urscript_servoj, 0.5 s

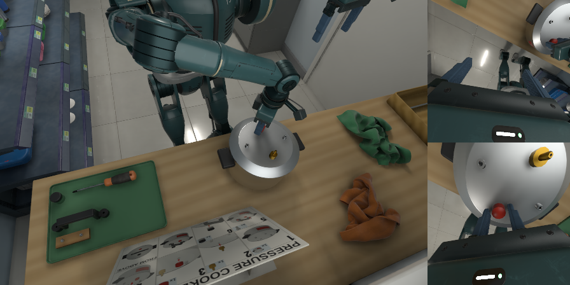R joints 114 5 -117 91 -64 68 43, 423 27 987, 0 -1 -100, 53 -85 1, 38. L joints 151 56 -119 110 -53 102 -131, 353 267 1209, 0 0 -100, 0 -100 0, 110. Torso joints 408. Base. Camera 677 -347 1552, -41 31 -86, 51 86 7
servoj([1.9954, 0.0850, -2.0343, 1.5942, -1.1190, 1.1870, 0.7524]) # right
rq_move(167) # right
servoj([2.6312, 0.9768, -2.0782, 1.9115, -0.9193, 1.7809, -2.2851]) # left
rq_move(0) # left
set_torso([0.408])
set_base([0.000, 0.000, 0.0000])

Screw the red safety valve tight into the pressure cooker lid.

servoj([1.8965, 0.1326, -1.9173, 1.5976, -1.2378, 1.2818, -0.3302]) # right
servoj([2.6315, 0.9754, -2.0779, 1.9101, -0.9186, 1.7817, -2.2853]) # left
